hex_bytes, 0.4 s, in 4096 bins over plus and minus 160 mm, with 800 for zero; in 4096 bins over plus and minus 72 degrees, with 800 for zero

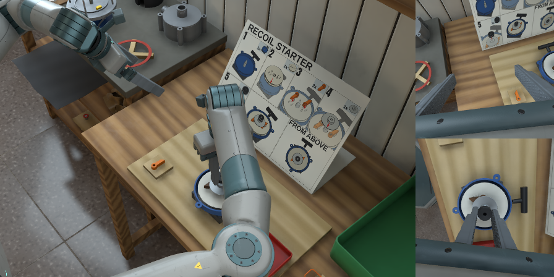R 38 975 702, 0 100 -1, 91 0 42, 29. L -158 837 918, 50 80 33, 55 0 -84, 128. Base. Camera 1089, 0 76 65, 100 0 0

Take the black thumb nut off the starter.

7FA7FB7E0801804806D5D800800800800800800000800800800
